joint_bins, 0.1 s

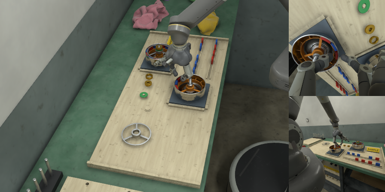R joints -47 33 -14 105 -13 50 31, 516 281 101, 7 -11 -99, 98 -16 9, 22, tips 0 -23 175, 30 121 161, 0 22 178, -30 119 161. Torso joints 807. Camera -224 1376 1174, 49 -56 -67, -78 -62 -6

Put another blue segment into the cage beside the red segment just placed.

129 126 128 128 127 131 125 42 128 128 128 128 129 127 128 128 128 128 129 128 128
